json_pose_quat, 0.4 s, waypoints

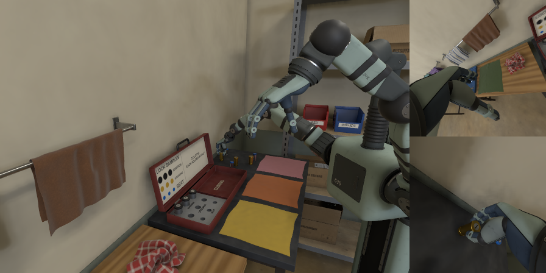R 418 -713 49, 0 1 -100, 60 -80 -1, 17, tips 13 22 104, 20 52 105, 5 53 105, -8 34 52. L 520 212 472, 0 0 -100, -100 0 0, 81, tips 13 10 103, 18 -89 104, 3 -89 105, -11 -90 102. Base. Camera 734 672 616, -14 -94 -30, -99 16 -2
{"right": {"position": [0.418, -0.713, 0.049], "rotation": [0.004, -0.949, -0.316, -0.001], "gripper": 0.017, "thumb": [0.013, 0.022, 0.104], "index": [0.020, 0.052, 0.105], "middle": [0.005, 0.053, 0.105], "ring": [-0.008, 0.034, 0.052]}, "left": {"position": [0.520, 0.212, 0.472], "rotation": [0.000, 0.707, -0.707, -0.001], "gripper": 0.081, "thumb": [0.013, 0.010, 0.103], "index": [0.018, -0.089, 0.104], "middle": [0.003, -0.089, 0.105], "ring": [-0.011, -0.090, 0.102]}, "base": [0.000, 0.000, 0.000]}

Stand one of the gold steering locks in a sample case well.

{"right": {"position": [0.418, -0.713, 0.058], "gripper": 0.004, "thumb": [0.013, 0.034, 0.101], "index": [0.019, 0.046, 0.103], "middle": [0.005, 0.046, 0.102], "ring": [-0.008, 0.034, 0.049]}, "left": {"rotation": [0.000, 0.707, -0.707, 0.000]}}
